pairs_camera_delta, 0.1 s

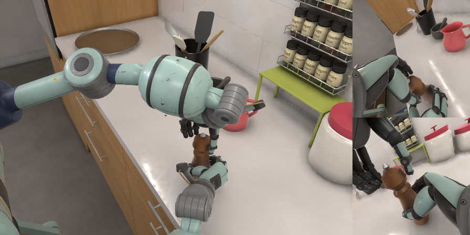R 71 129 855, -31 -12 94, 93 -24 28, 46, tips 16 15 124, 21 75 125, 4 78 125, -12 74 122. L 69 61 800, 0 77 64, 50 55 -67, 63, tips 15 -8 124, 21 -86 126, 4 -86 126, -12 -86 122. Camera 1636, 0 -78 -63

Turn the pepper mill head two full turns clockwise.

R: position x=+0 y=+0 z=+0 rotation rx=+0.1 ry=+0.0 rz=+0.0 grip=-15 thumb thumb_x=+1 thumb_y=+37 thumb_z=-11 index index_x=-1 index_y=-21 index_z=-6 middle middle_x=+1 middle_y=-11 middle_z=-3 ring ring_x=+1 ring_y=-6 ring_z=-1 | L: position x=+0 y=+0 z=+0 rotation rx=+0.0 ry=+0.0 rz=+0.1 grip=-6 thumb thumb_x=+0 thumb_y=-5 thumb_z=+0 index index_x=+0 index_y=+4 index_z=+0 middle middle_x=+0 middle_y=+5 middle_z=+0 ring ring_x=+0 ring_y=+5 ring_z=+0
